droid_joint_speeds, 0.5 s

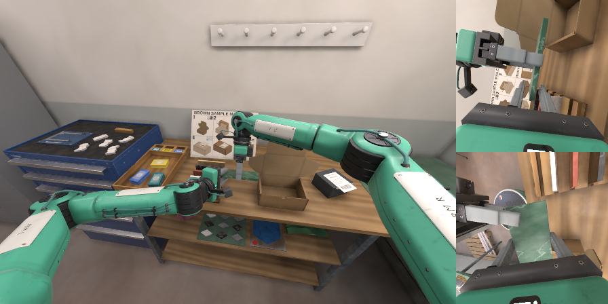R joints 97 5 -98 65 -63 97 -31, 609 40 172, -35 0 -94, 94 0 -35, 75. L joints 61 46 -76 132 5 -65 169, 588 97 176, 88 -33 -33, -35 0 -94, 30. Torso joints 634. Base. Camera 144 15 593, 82 13 -56, 15 -99 0

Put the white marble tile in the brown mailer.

[0.03, 0.27, -0.03, 0.30, -0.10, -0.09, -0.01, 0.41, -0.15, 0.15, 0.35, -0.06, 0.57, 0.09, -0.31, 0.73, 0.002, 0.000, 0.000, 0.000]
